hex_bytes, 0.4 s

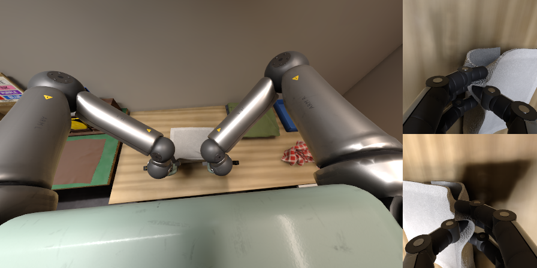R 58 652 237, -3 93 37, 7 37 -93, 2, tips 0 -11 144, 23 -9 141, 0 8 147, -23 -4 143. L -145 649 227, -3 93 37, -8 -37 92, 1, tips 0 12 142, 23 12 141, 0 -7 147, -23 6 143. Base. Head -5 58. Camera 1483, 0 85 53, 100 0 0

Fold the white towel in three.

8019458748157F87E7FFF8008008008008008008008008008008008007FF6BF873800800800FFF800800800800800800800800800800800800800800800800800
